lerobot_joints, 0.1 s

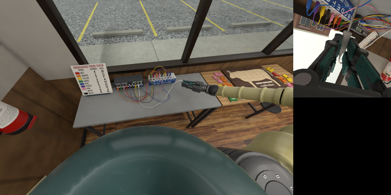R joints 103 77 37 104 37 -34 28, 687 -402 178, 60 77 -22, -80 59 -10, 13. Torso joints 809. Base. Head -6 55. Camera 122 -8 827, 57 -6 -82, -10 -99 0
{"j1.pos": 102.9, "j2.pos": 77.2, "j3.pos": 37.3, "j4.pos": 104.2, "j5.pos": 37.4, "j6.pos": -34.0, "j7.pos": 27.7, "grip.pos": 11, "t1.pos": 809.3, "forward.pos": 0.0, "left.pos": 0.0, "turn_left.pos": 0.0, "pan.pos": -5.7, "tilt.pos": 55.2}

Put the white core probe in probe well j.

{"j1.pos": 94.5, "j2.pos": 76.0, "j3.pos": 44.5, "j4.pos": 104.6, "j5.pos": 57.0, "j6.pos": -38.5, "j7.pos": 16.9, "grip.pos": 0, "t1.pos": 808.0, "forward.pos": 0.1, "left.pos": 0.0, "turn_left.pos": 0.0, "pan.pos": -5.9, "tilt.pos": 55.2}
